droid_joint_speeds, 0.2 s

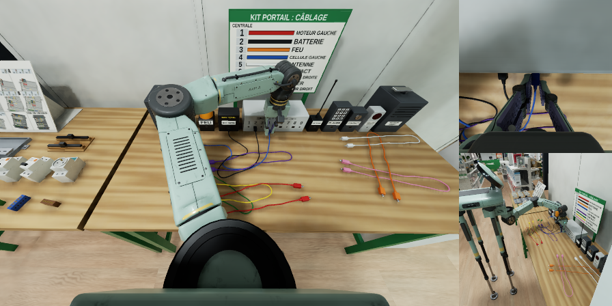R joints -28 103 89 94 -99 -88 -66, 750 -179 49, 8 0 -100, 0 -100 0, 14. Torso joints 585. Base. Head 0 50. Camera 233 0 509, 64 0 -77, 0 -100 0

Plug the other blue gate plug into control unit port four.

[0.05, -0.02, 0.01, -0.14, 0.02, -0.02, 0.09, 1.00, 0.000, 0.000, 0.000, 0.00, 0.00, 0.00]
